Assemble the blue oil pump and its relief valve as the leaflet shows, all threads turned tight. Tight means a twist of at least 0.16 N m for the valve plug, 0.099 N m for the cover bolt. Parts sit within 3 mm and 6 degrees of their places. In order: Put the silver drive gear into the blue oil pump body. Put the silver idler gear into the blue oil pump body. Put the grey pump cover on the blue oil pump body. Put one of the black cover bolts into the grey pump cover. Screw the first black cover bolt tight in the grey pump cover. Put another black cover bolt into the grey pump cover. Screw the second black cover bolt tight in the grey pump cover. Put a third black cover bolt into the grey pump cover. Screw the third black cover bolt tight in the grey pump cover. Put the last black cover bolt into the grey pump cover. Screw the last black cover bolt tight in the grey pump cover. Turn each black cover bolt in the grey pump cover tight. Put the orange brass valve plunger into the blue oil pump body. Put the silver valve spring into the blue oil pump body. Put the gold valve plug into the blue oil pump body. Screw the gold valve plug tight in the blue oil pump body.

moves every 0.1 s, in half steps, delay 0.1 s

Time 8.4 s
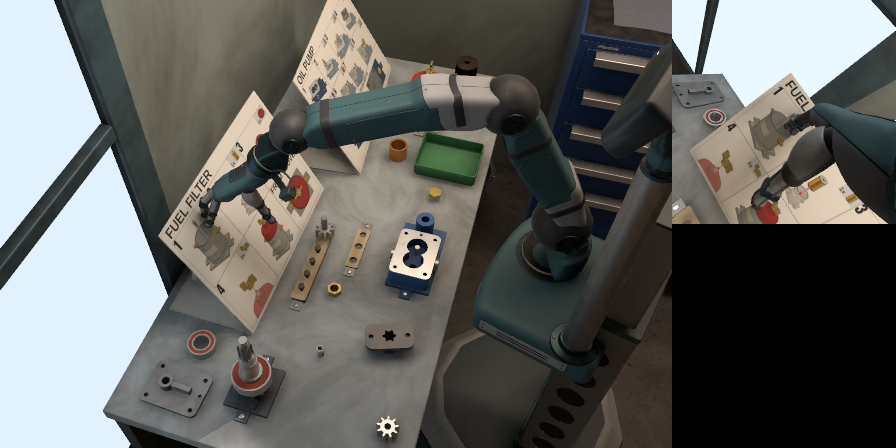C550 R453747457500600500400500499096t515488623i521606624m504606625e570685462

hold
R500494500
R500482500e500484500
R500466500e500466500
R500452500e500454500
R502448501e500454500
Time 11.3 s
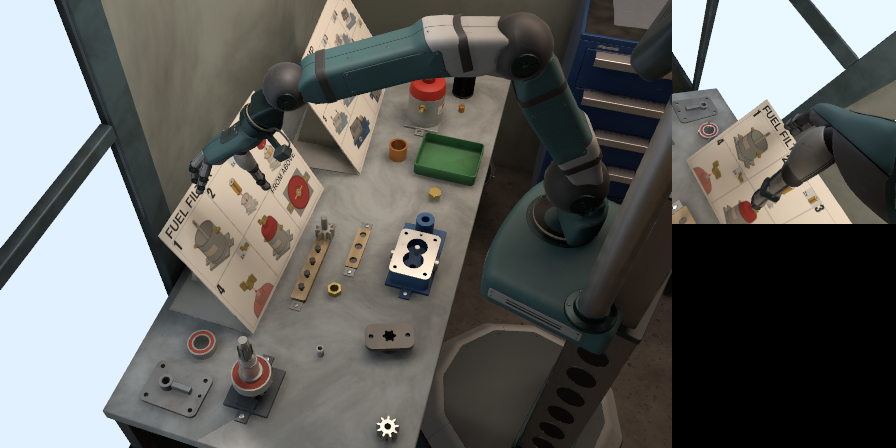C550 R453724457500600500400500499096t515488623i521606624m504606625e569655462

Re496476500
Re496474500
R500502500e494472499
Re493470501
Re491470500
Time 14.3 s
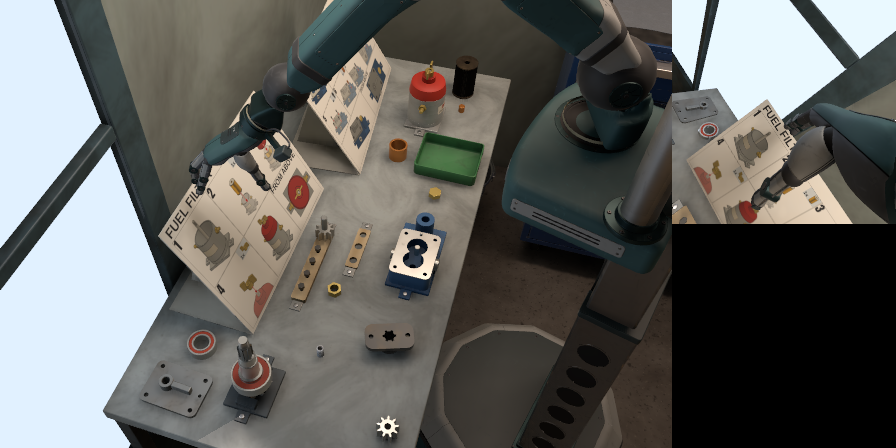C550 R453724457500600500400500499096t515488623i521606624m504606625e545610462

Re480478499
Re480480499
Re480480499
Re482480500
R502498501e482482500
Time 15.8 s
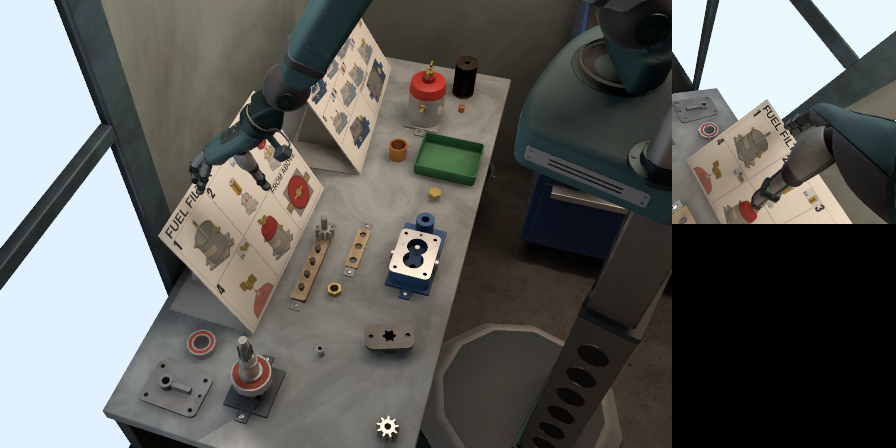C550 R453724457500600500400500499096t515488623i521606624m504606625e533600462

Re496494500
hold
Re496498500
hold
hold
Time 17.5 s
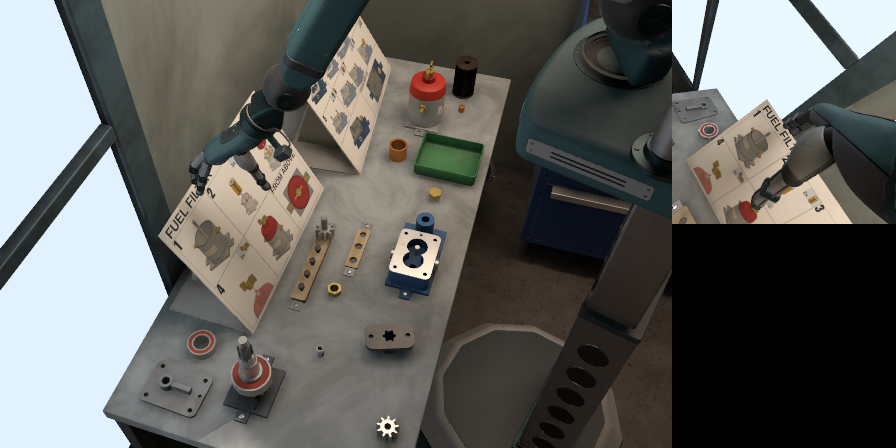C550 R453724457500600500400500499096t515488623i523605624m506606625e532599462

R529532522496508516500t500511501i500485501m500488500
R544552532494512524500t500514501i501487500m500488500
R554562539494516529500t500512500i501489500m500488500
R562572546492518528500t500512500i500495500m500488500
R561576547492518525500t500505500i500495500m500490500
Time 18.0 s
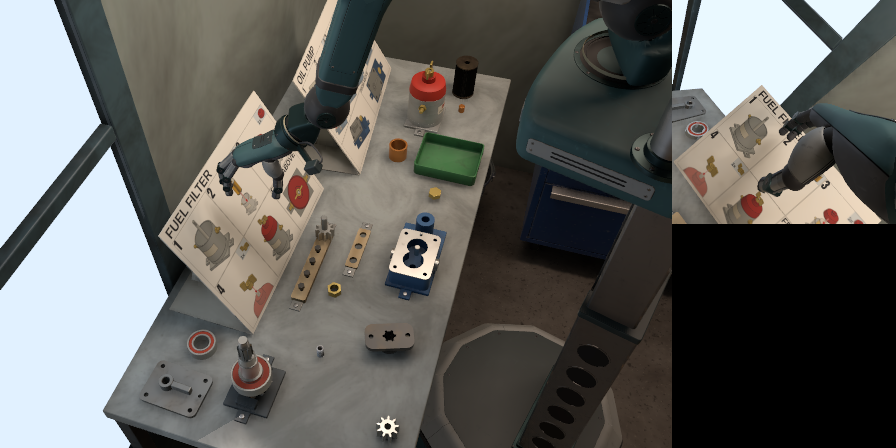C550 R463736465480598496403480511064t515507624i524585625m506587625e529607467

R562580550493518519500t500504500i500496500m500495500
R560580549492518512500t500503500i500498500m500499500
R558580548492518503500t501516499i499493500m500493499
R556578549489520494500t500504500i500497500m500497500
R554578548489520486500t500498500i500501500m500501500
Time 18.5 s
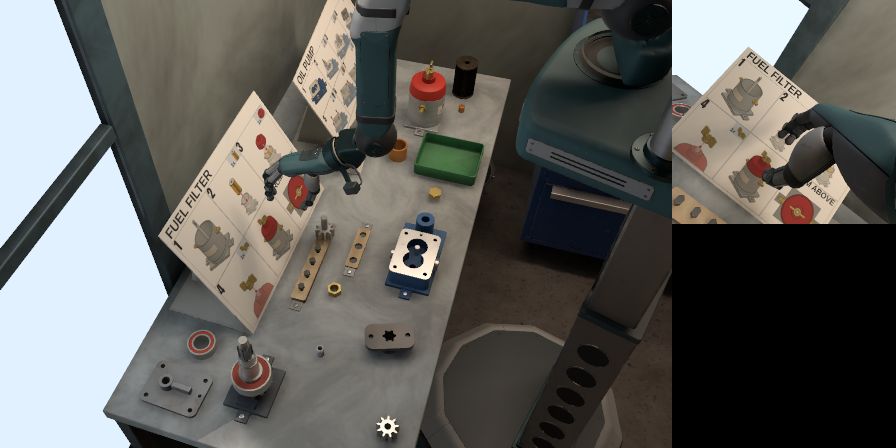C550 R478757477472596493408475529045t516519624i523579625m506578625e525626475

R553578550489520478500i500503500m500503500
R548574547488520476500
R543566543488518476500
R534552534490514479500
R526534525494510486500
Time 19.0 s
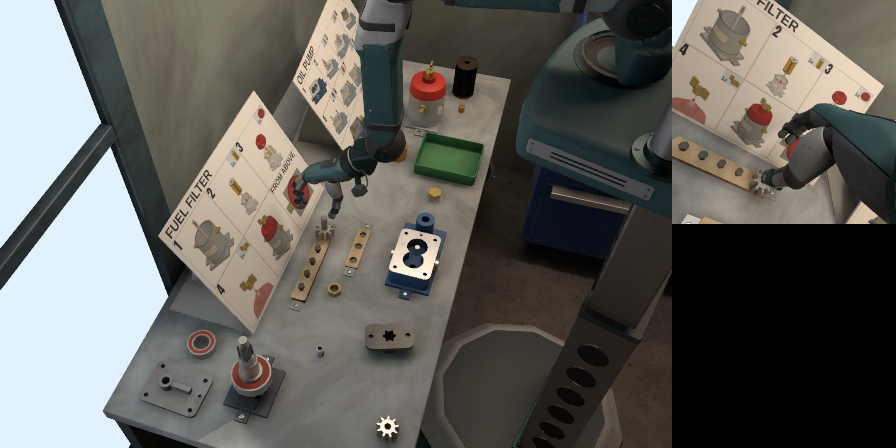C550 R490775487489598486411497545054t515513624i523582625m506581625e526637484

R513516514497506494500
R505506507
hold
hold
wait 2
R500522500498502499500
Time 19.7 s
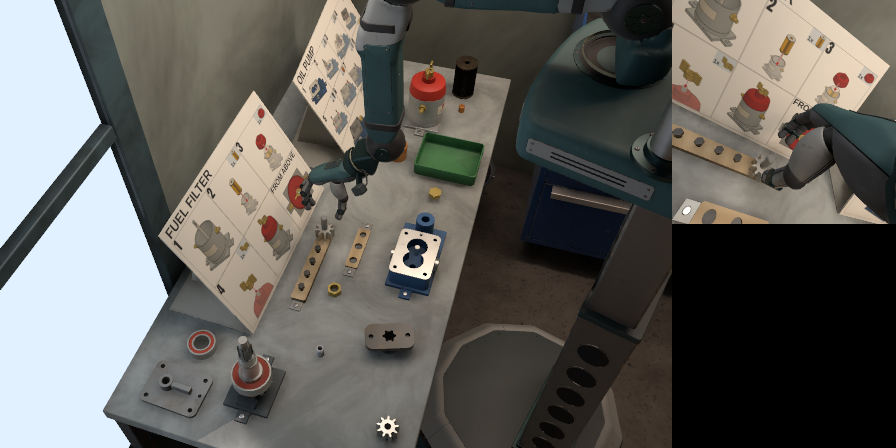C550 R492777489492598485412500548054t515513624i523582625m506581625e526638486

R500546500
R500562500499502502500
R499562502499502502500
R500552500
R502536501
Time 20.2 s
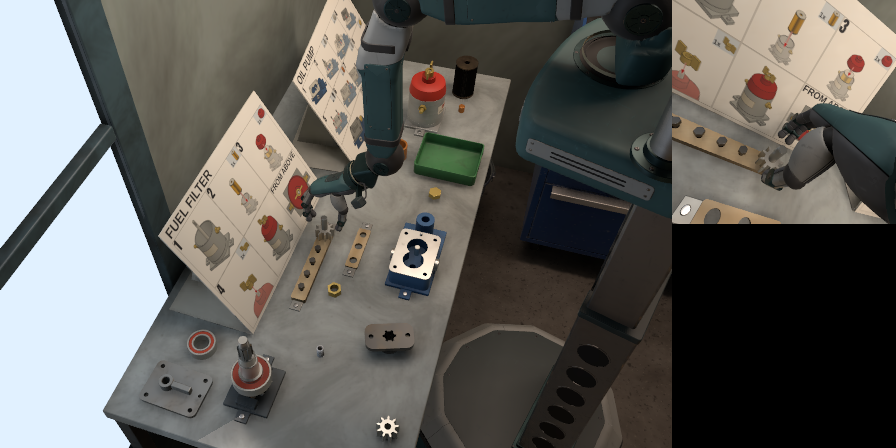C550 R491788489491598484413500549054t515513624i523582625m506581625e527649485

R502520501
hold
hold
hold
hold
Rt500506500i500495500m500495500
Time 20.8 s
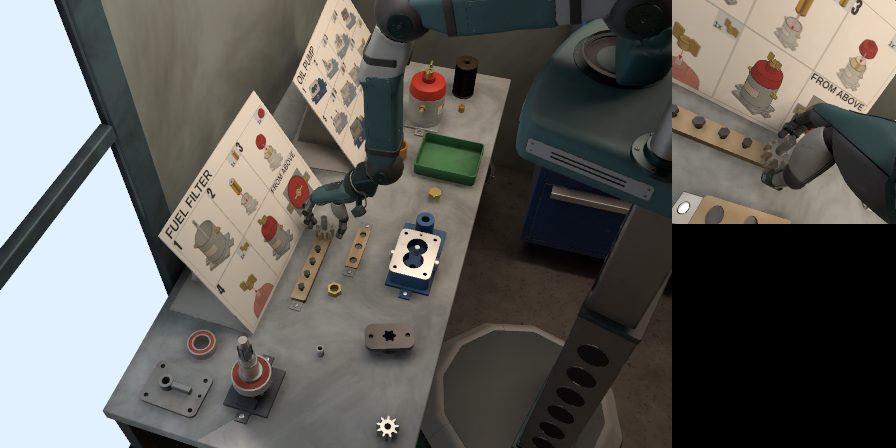C550 R492793489491598484413500549054t515513624i523582625m506581625e528654485

hold
Ri500495500m500495500
Rt500504500i500495500m500496500
Rt500504500i500495500m500496500
Rt500504500i500495500m500496500
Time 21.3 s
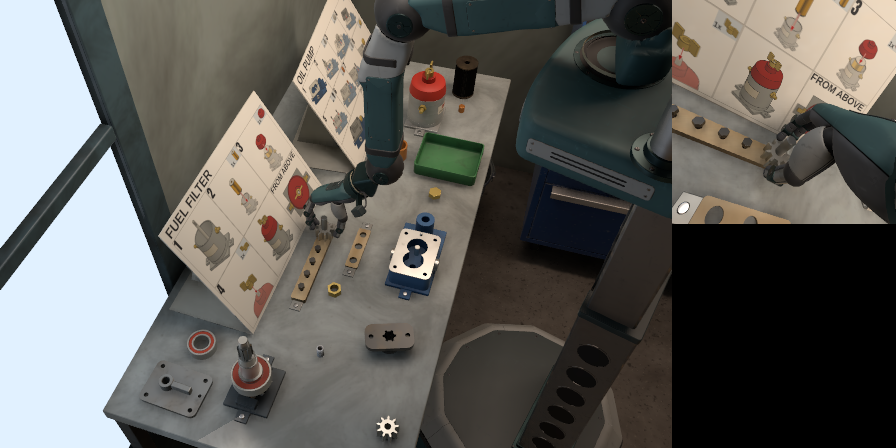C550 R492793489491598484413500549039t515520625i523573625m506574625e528654485

Rt500504500i500495500m500496500
Rt500504500i500495500m500496500
Rt500504500i500494500m500496500
R500500500t500501500i500499500m501500500
Rt500506499i500497499m500498499
Rt501513497i499494498m500495498
Rt501518495i499491497m499493497
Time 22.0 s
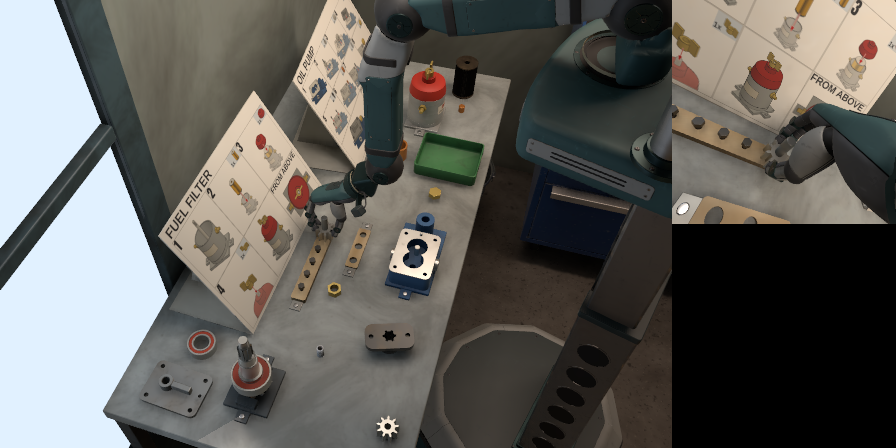C550 R492793489491598484413500549027t515526624i524568625m506569624e528654485

Rt501516496m500493498
Rt501516496i499491498m500492498
hold
Rm499493498
R500496500
R500482500
R503462499
R512444495
R525438486500498500500
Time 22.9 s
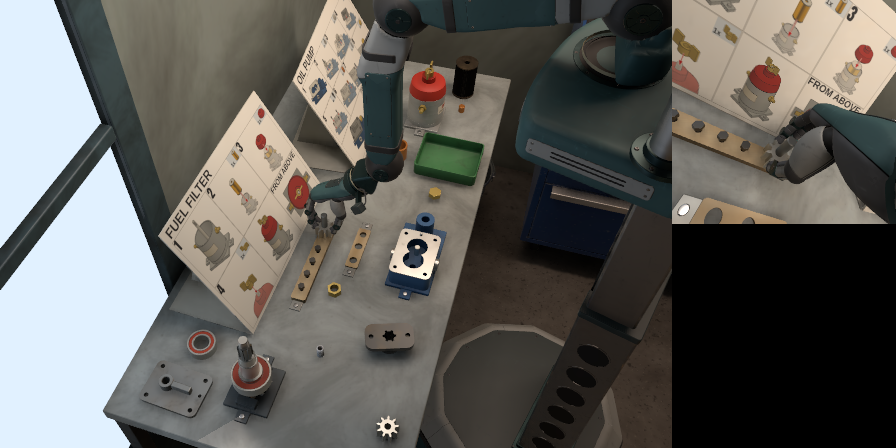C550 R492790489491598484413500549027t515525624i523568625m506568625e528651485

R551452470500496500500
R576472458500494500500
R589486449500492500500
R592490448500492500500
R593492447498492499500
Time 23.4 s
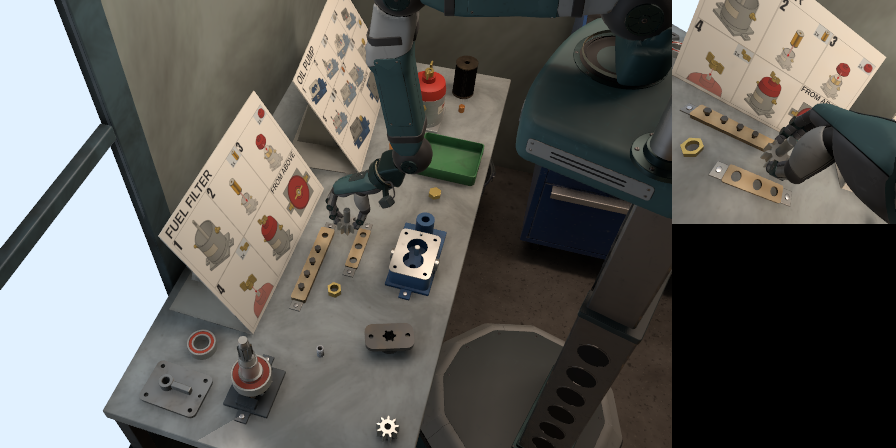C550 R508779480491598484411499545027t515525624i523568625m506568625e526642482

R593492447498490499500
R593492447499488497500
R590494448500488500500
R578500455500488500500
R561508464498490499500
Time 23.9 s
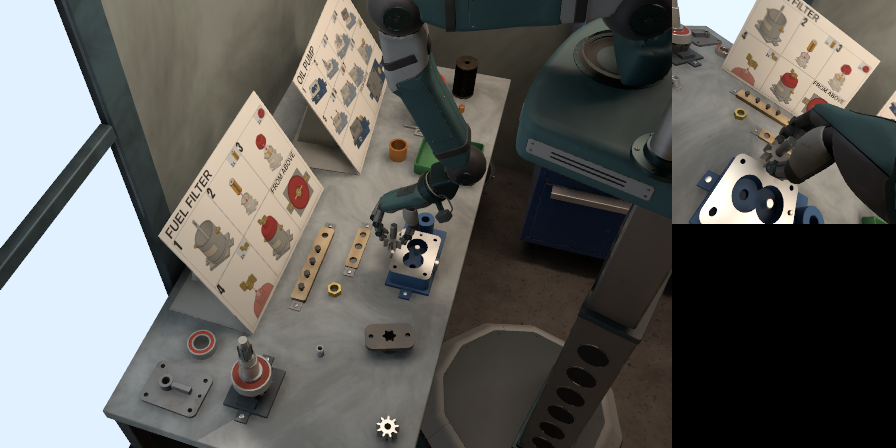C550 R532778467493598483407500537027t515525624i523567625m506568625e525648474

R533520479
R514526491
R501520498
hold
hold
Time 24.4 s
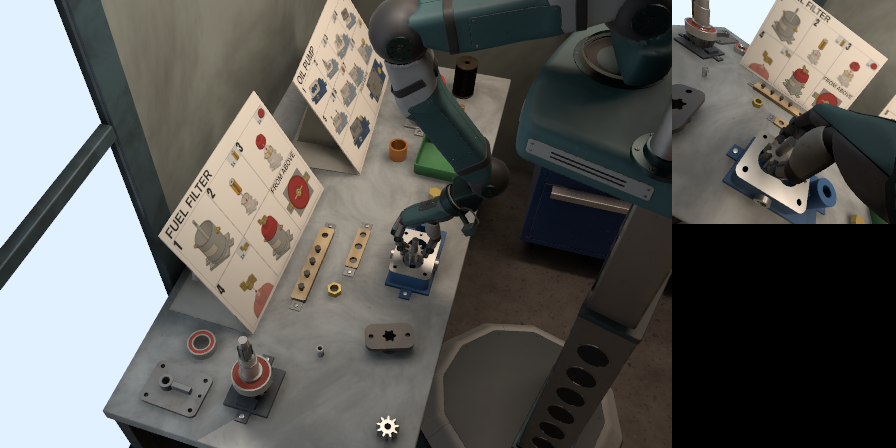C550 R538782464494598482406500534027t515525624i523567625m506568625e526655471

hold
R500500500
R502502501
R502504501
R502506501
R500508500
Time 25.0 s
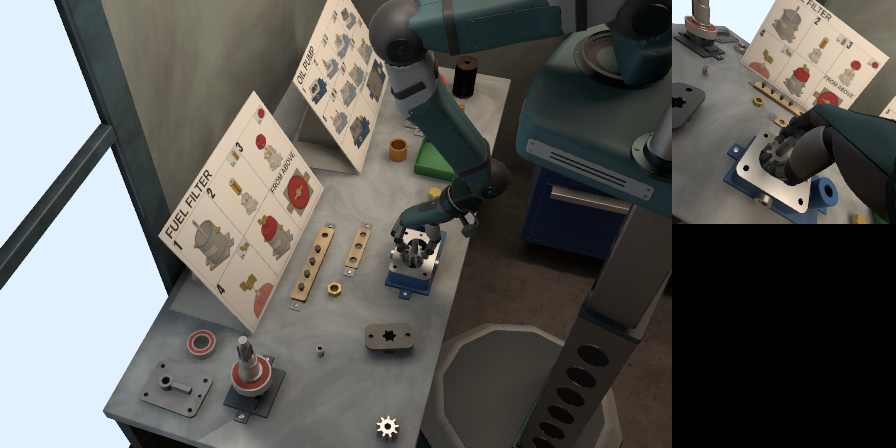C550 R538783464494598482406500534027t515525624i523567625m506568625e526656471

R500508500
R500506500
R502506501
R502508501
hold
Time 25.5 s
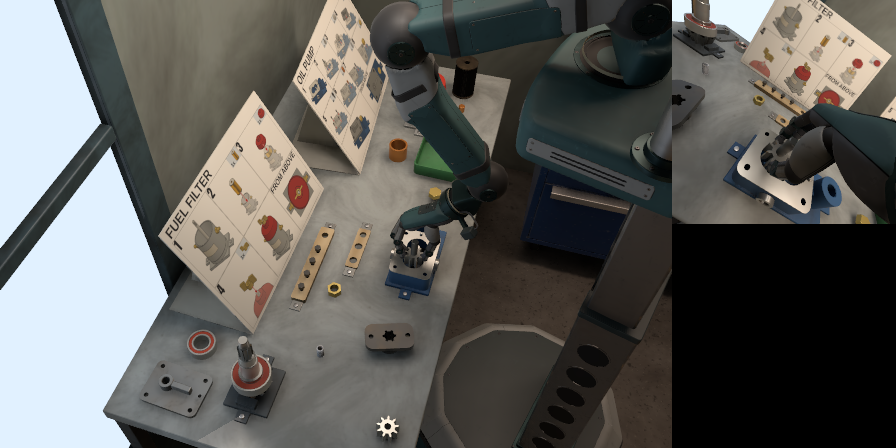C550 R538785464494598482406500534027t514526624i523568625m506568625e526657471

R500500500
hold
Rt503516496i499491498
R500500500t501508498i500495499m500496499
Rt499500500i500499500m500499500
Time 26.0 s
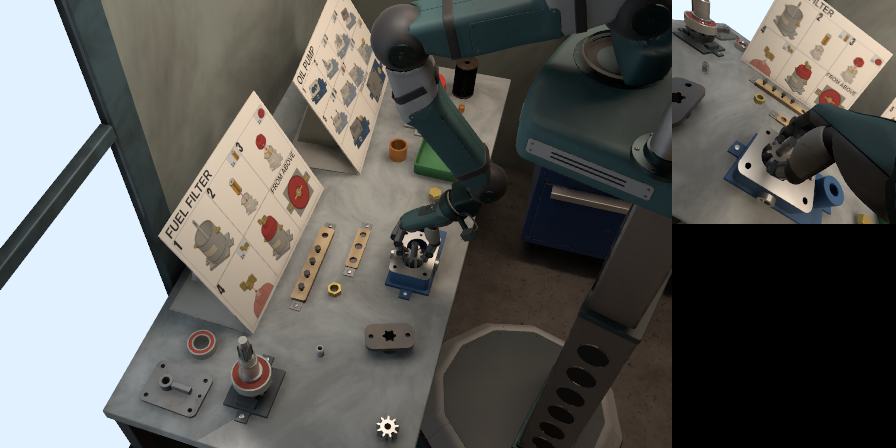C550 R538786464494598482406500534027t515526624i523568625m506568625e526658471

Rt500498500i500502500m500502500
Rt500496500i500504500m500504500
Rt500490500i500511500m500511500
Rt500488500i500513500m500512500
hold
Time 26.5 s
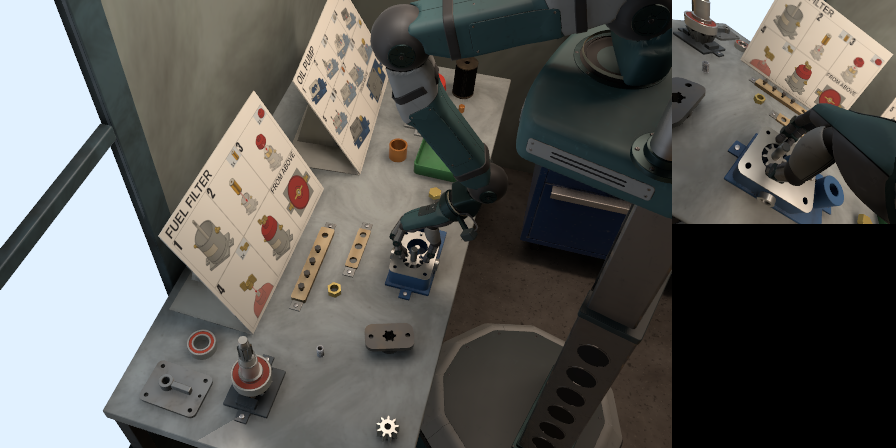C550 R538786464494598482406500534043t514518624i523576626m506577625e526658471

Rt501496500
hold
hold
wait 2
R500488500
R500468500
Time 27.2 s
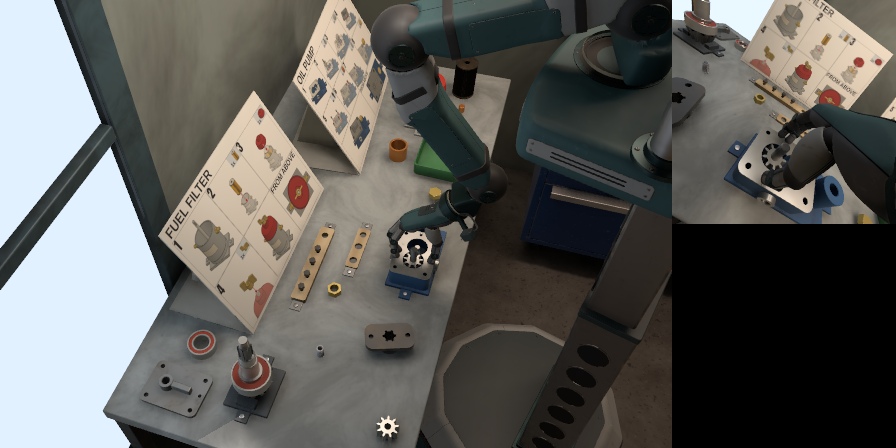C550 R538786464494598482406501534056t515511624i523582626m506582625e526657471

R500456500
R502456501
R502468501
R500484500
hold
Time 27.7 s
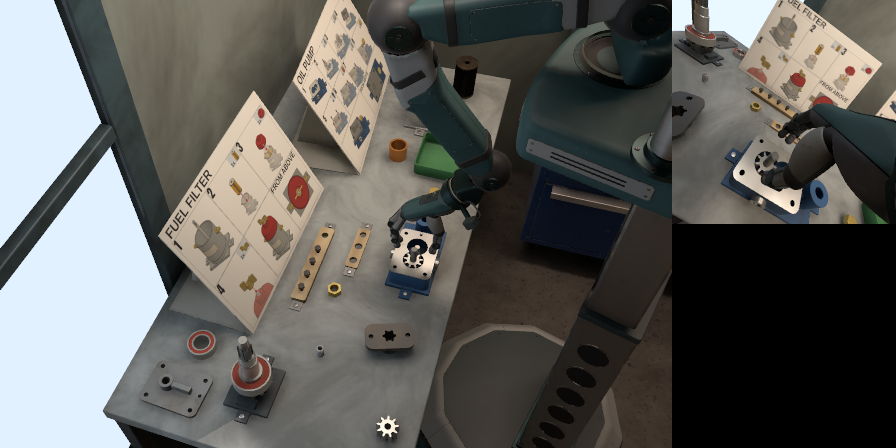C550 R539776464494598483406500534056t515511624i523582626m506582625e525649472

hold
hold
R493500483503490506500t500501500i500499500m500499500
R487502464507478513500
R483502451507472517500
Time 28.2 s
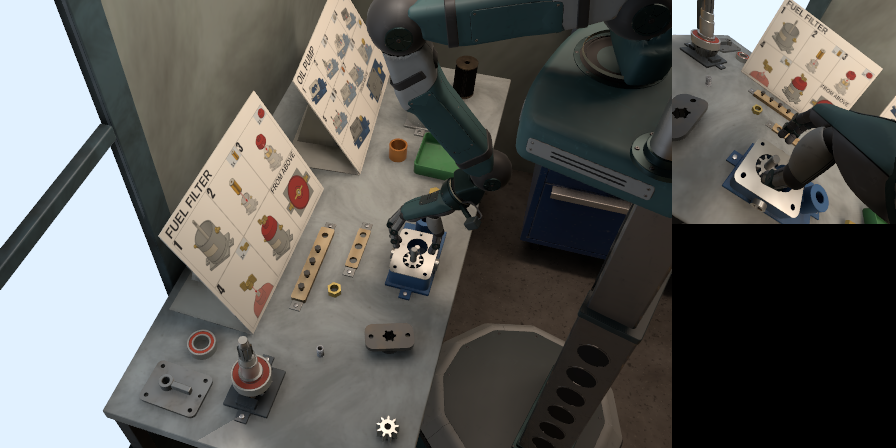C550 R537776461491598484404496527055t515512624i523582626m506582625e525650467

R481504445506472519500
R480504442507470522500
R481504441506470523500
R479502437506470523500
R479504435504470522500
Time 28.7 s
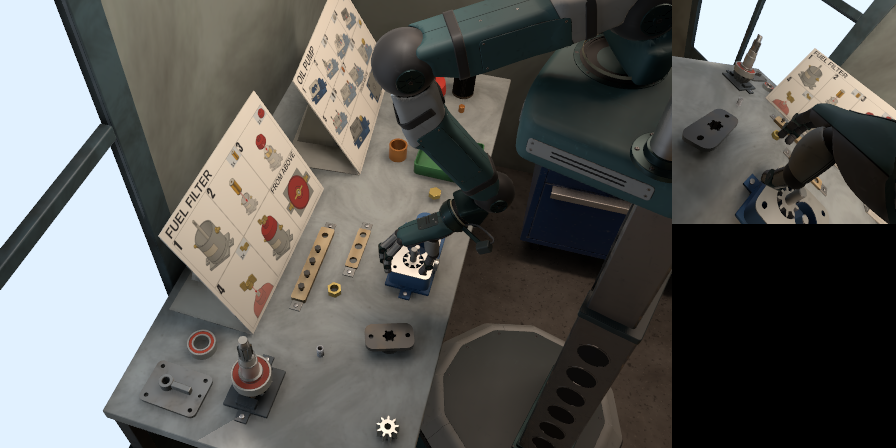C550 R531777446477596486403477500054t515512624i523582626m506581625e527657451

R479504433505470521500
R479506431505470521500
R478506425506468519500
R481506420508468515500
R481506416511468514500
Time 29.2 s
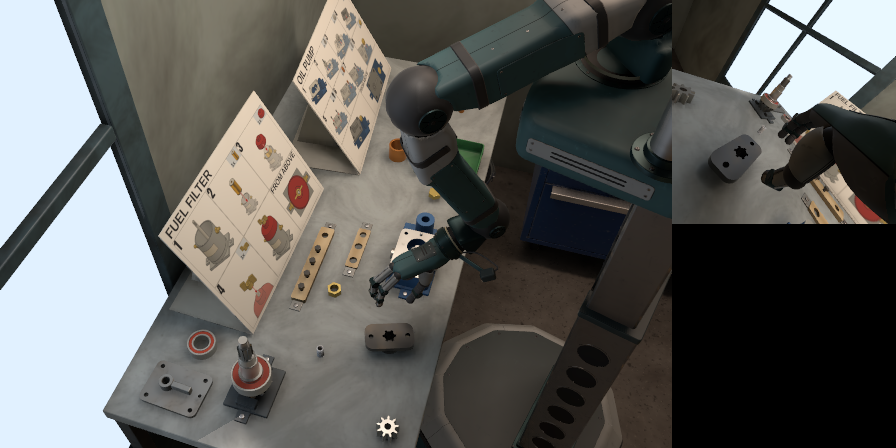C550 R525778428465592484412462472054t515512624i523582626m506581625e532661435

R482508412511468513500
R484508409514466507500
R487508408516468504500
R489506409518468500500
R493508413521470499500
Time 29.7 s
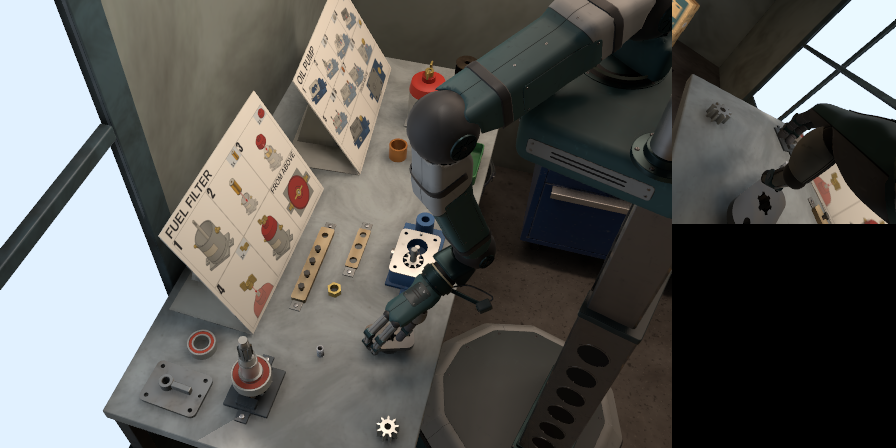C550 R521781408463592485425461447054t515512624i523582626m506581625e537659422

R496508417522470496500
R498508420522472491500
R499506423523474490500
R502506427524474488500
R502506431526476489500
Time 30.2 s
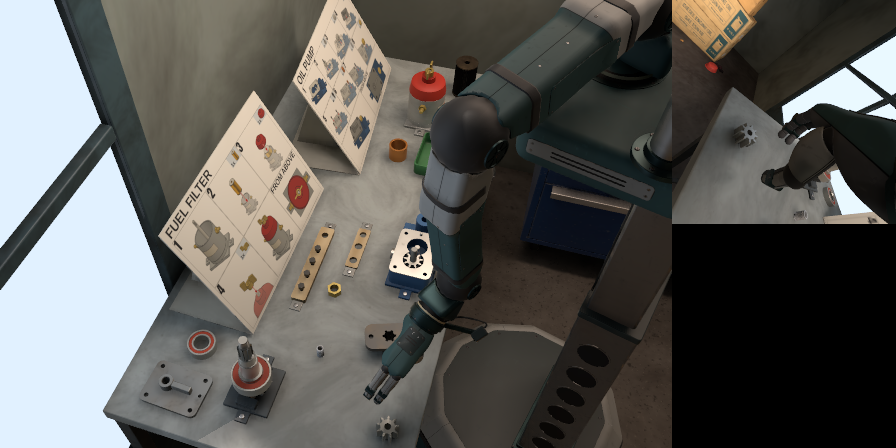C550 R520783388471595496440478423054t515512624i523582626m506581625e543651410

R504506437524476488500
R505506446522480489500
R506504458516484490500
R506502476510492494500
R505500491
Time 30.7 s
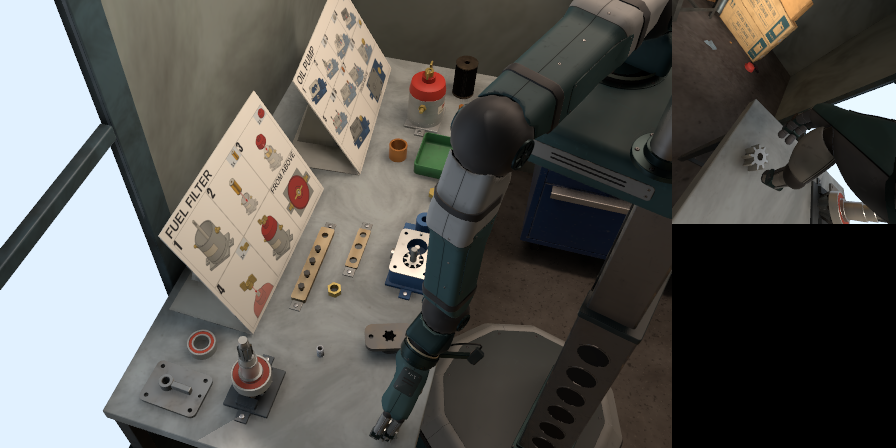C550 R521785375479597510453499411054t515512624i523582626m506581625e548645403

hold
hold
R498516499
R497534501
R496546503
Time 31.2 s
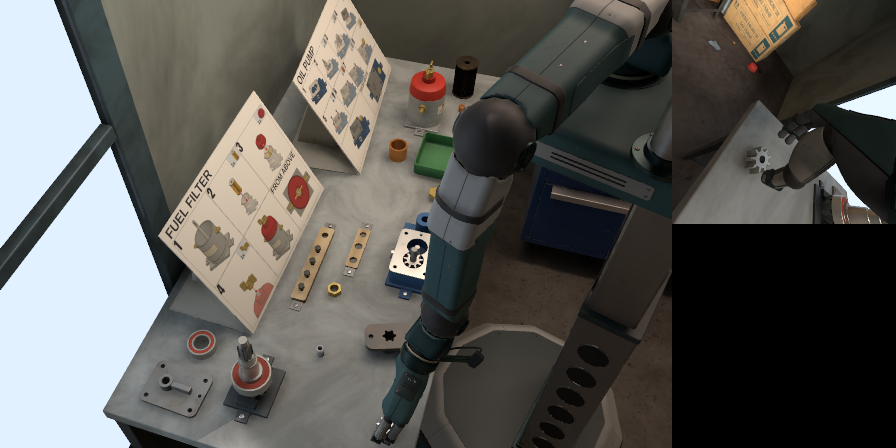C550 R521788374479597511454500411054t515512624i523582626m506581625e549648403

R496544503
R499536502
R500526500
R501514498
hold
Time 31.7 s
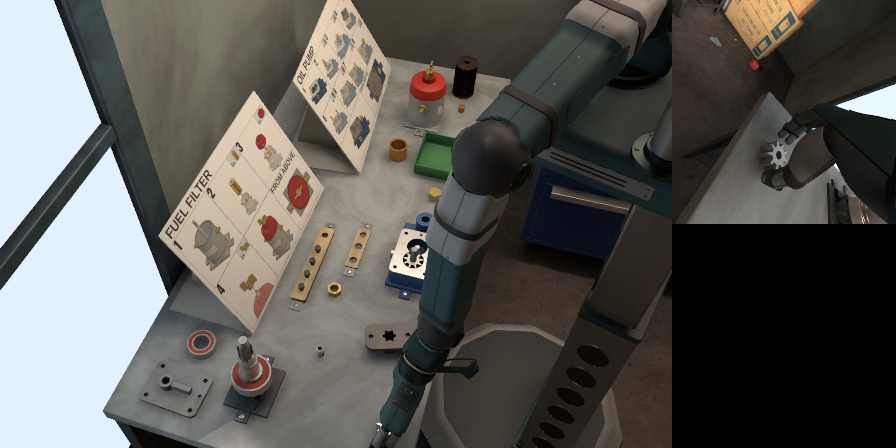C550 R521796375479597511454500411054t515512624i523582626m506581625e550657404

hold
hold
Rt500511500i500489500m500489500
Rt500504500i500498500m500498500
Rt500503500i500497500m500497500
Rt500504500i500495500m500495500
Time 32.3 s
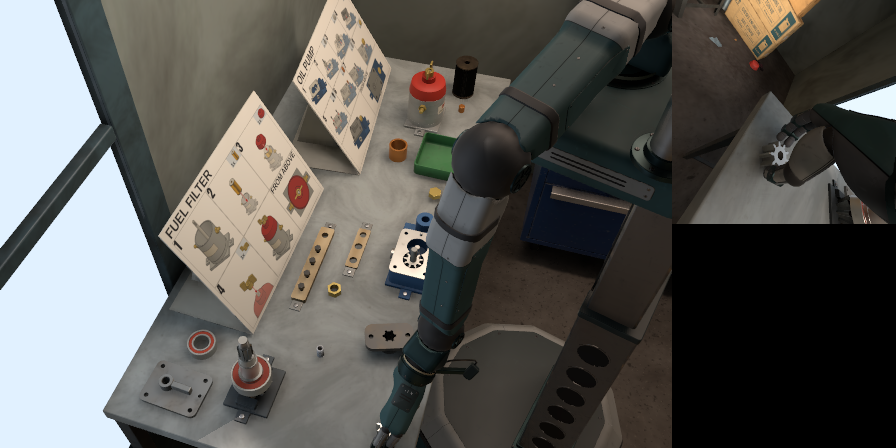C550 R521796374479597511454500411044t515518625i523577626m506577625e550657404

Rt500504500i500494500m500495500
Rt500505500i500495500m500495500
Rt500503499i500499499m500500499
Rt501510498i500495499m500496499
hold
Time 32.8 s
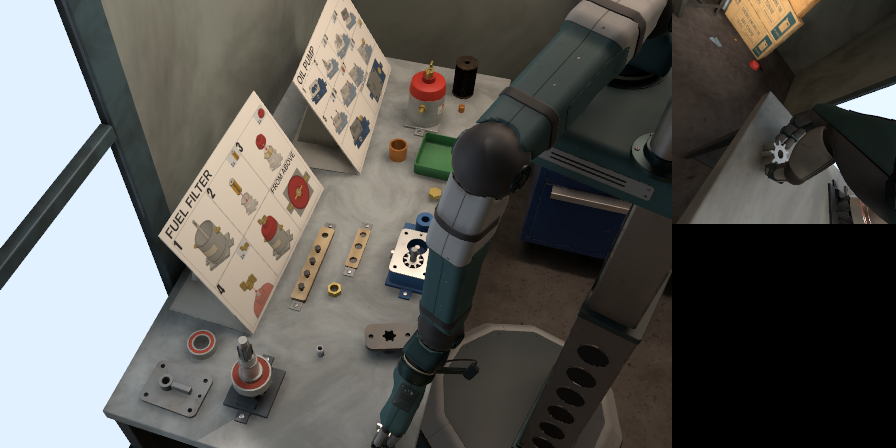C550 R521796375479597511454500411033t515522624i523570625m506571625e550657404

Rt500504500i500498500m500498500
Rt500504499i500497499m500498499
Rt500505499i500496499m500497499
Rt500504499i500497500m500498500
Rt500503500
Rt500502500i500498500m500499500
hold
R499500502499504497500t500502500
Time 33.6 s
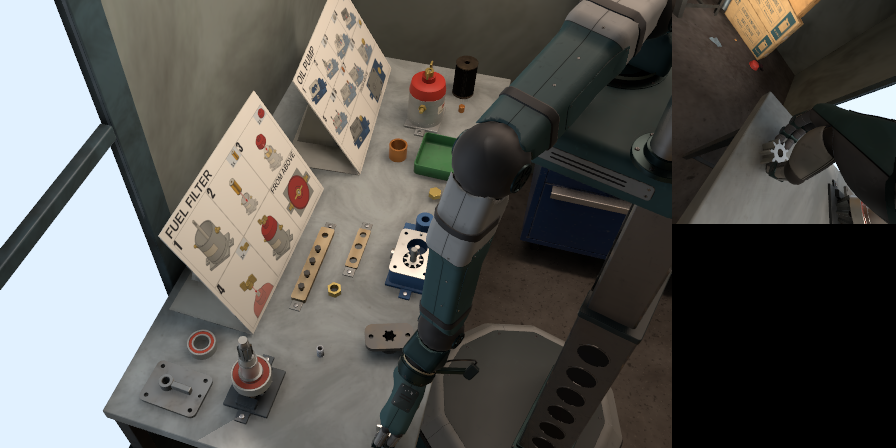C550 R521796374479597511454500411030t515524624i524569625m506569625e550657404

R499500502497510494500t500501500i500499500
R497500501496514491500m500500501
R497500501494514490500t501501500
R499500502497510494500
R499500502497506496500t501500500
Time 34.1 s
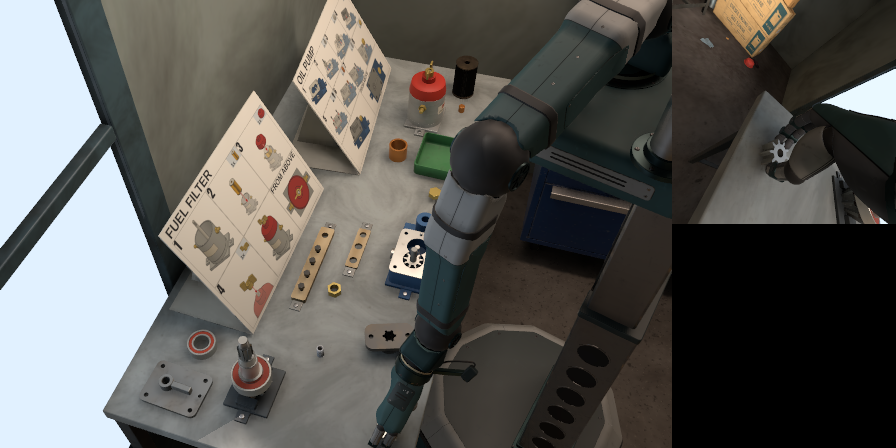C550 R521796375486599509445500416031t515523625i524569626m506570626e549656405

Rm500499499
hold
hold
Rt500505499i499498499m500498499
Rt501510498i499496499m500496499
Rt501514496i499494498m500494498
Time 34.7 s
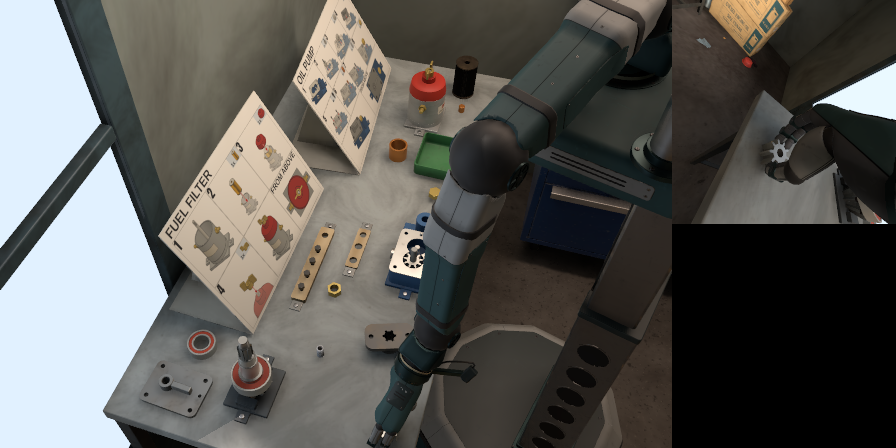C550 R521796375487599509444500417030t516524624i524569625m507569625e549656405

Rt501509498i500495499m500496499
hold
hold
Ri499495499
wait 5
R500476500
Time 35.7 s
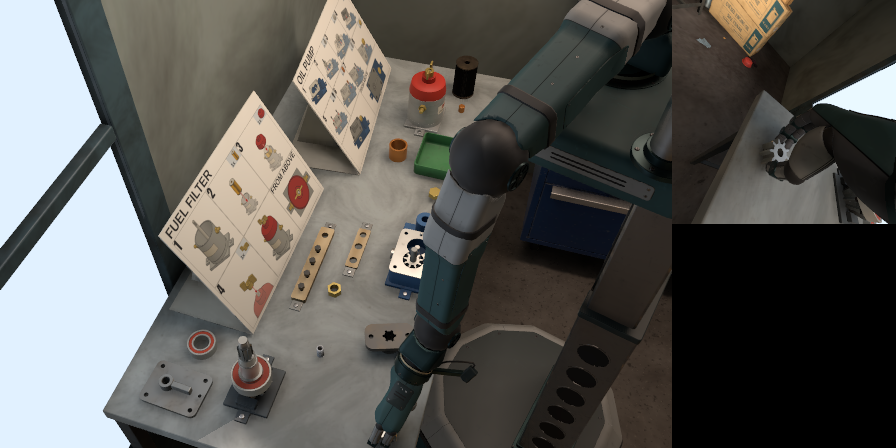C550 R521796375487599509444500417028t516525624i524568625m507569625e549657405

R502454505
R505436525500502500500t500509498
R512434551500506500500m499495498
R516446578500512500500t500511498i499494499
R519466598500516500500t501512497i499493498m499494498
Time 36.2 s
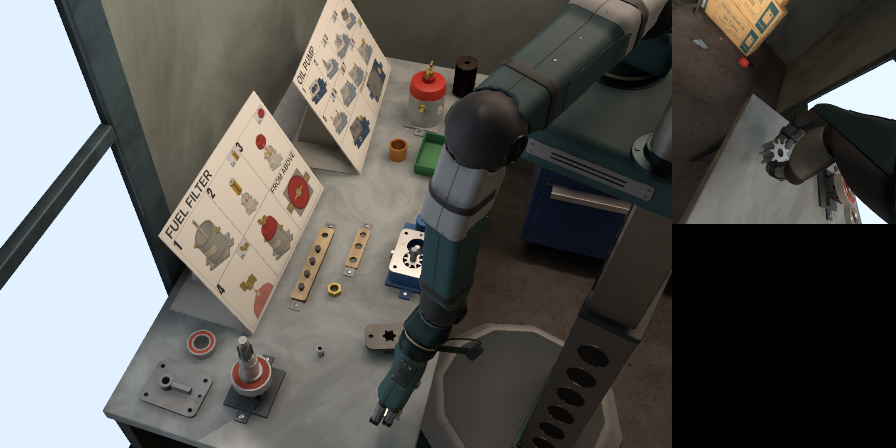C550 R523783384487599509441500420028t516525624i523568625m506568625e545642406

R521480608501518498500
R520482609501520498500
R521482612500520500500i500494499
R521480612502522501500
R521480612502524501500
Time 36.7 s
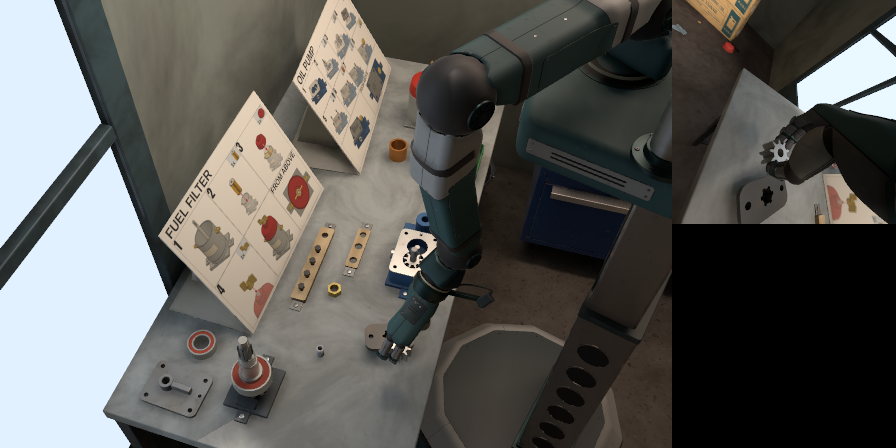C550 R529777411489599511427500431028t516525624i523568625m506568625e536639418

R519482611500528500500
R521482612500530500500
R521482612501532498500
R521482612503534499500
R519482611502536501500
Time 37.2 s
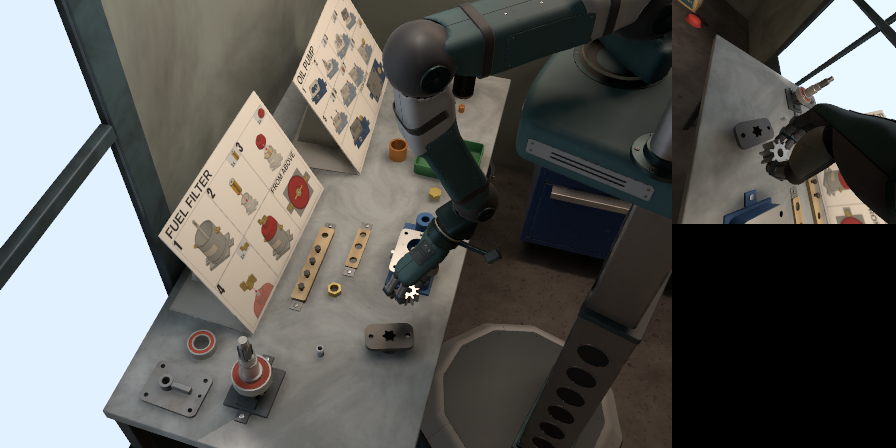C550 R534773439493599513412500453028t516525624i524568625m506568625e527639438

R520482609502536501500
R519482607503538499500t500512497
R519488602501538498500
R518500595500538500500
R516532578502532501500
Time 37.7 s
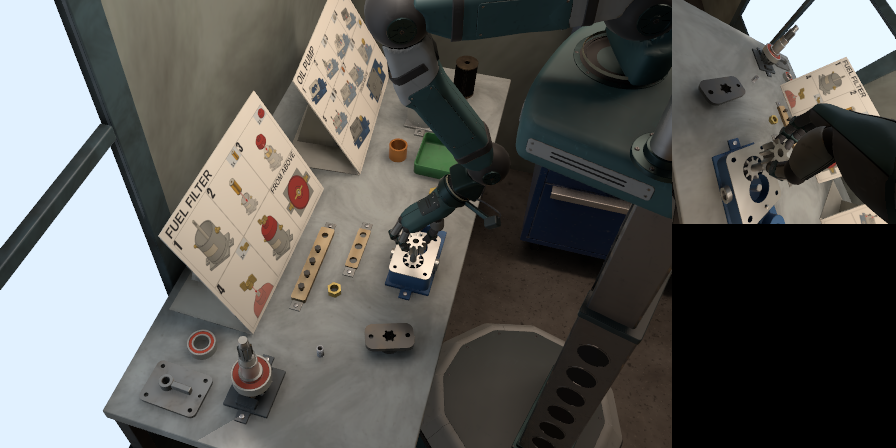C550 R539769464498599515401500485028t516525624i524568625m506568625e524640467

R511560557502522501500
R506564532503512499500
R503548513
R501524503
R502508501
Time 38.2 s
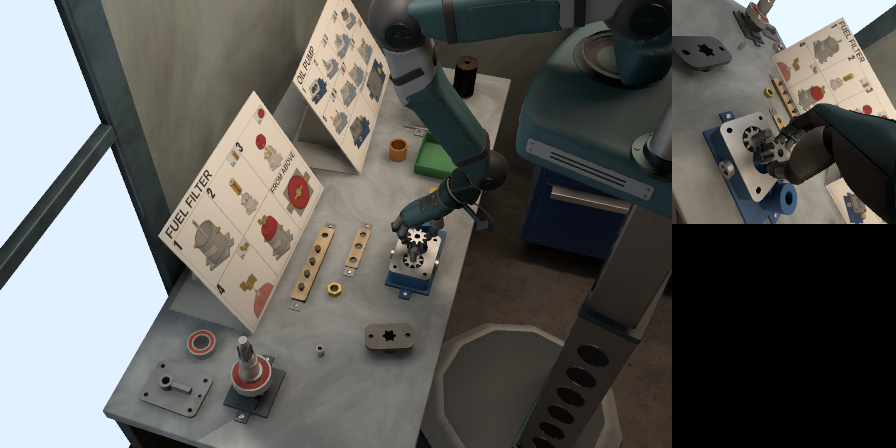C550 R541782472500599516400500495028t515525624i524568625m506568625e526653476

hold
hold
hold
R500502500
R502508501
R502510501
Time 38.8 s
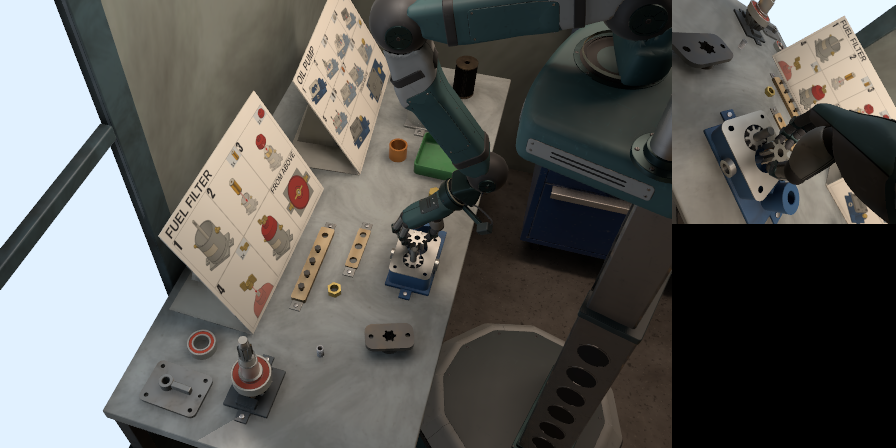C550 R541783472500599516400500495028t515525624i524568625m506568625e526653476

R503510499
R500508500
R500508500
R500508500
R500508500
